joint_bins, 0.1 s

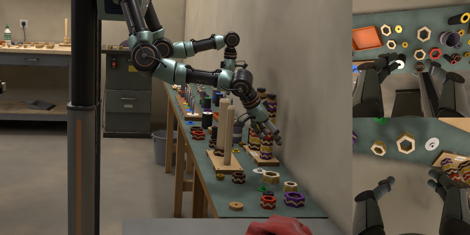R joints 14 23 70 45 -58 -130, 603 -354 158, 51 26 -82, -44 90 1, 71, tips 0 -44 145, 12 44 147, -12 43 147. L joints 16 3 90 3 -106 90, 500 257 202, 0 0 -100, 0 -100 0, 55, tips 0 37 145, 12 -35 146, -12 -35 146. Torso joints 930. Base. Camera 311 -1896 594, -2 97 -24, 100 3 5

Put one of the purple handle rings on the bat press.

128 128 127 129 129 127 144 128 128 128 128 128 128 128 128 128 128 128 128 128 128 128 113 128 128 128 128 128 128 128 128 128 128 128 128 128
